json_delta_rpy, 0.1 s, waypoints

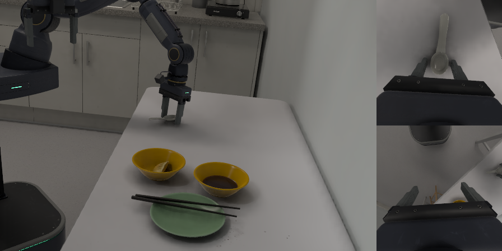R 440 72 1049, 0 0 -100, 0 100 0, 110. L 492 470 766, 0 -10 -100, -100 -6 0, 60. Camera 1522 -414 1308, -67 63 -38, 65 75 9

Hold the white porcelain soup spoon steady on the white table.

{"right": {"position": {"x": -0.8, "y": 0.1, "z": 0.0}, "rotation": {"roll": 0.1, "pitch": -0.1, "yaw": 0.0}, "grip": 0.64}, "left": {"position": {"x": -0.3, "y": 0.2, "z": 0.4}, "rotation": {"roll": 0.0, "pitch": 0.0, "yaw": 0.4}}}
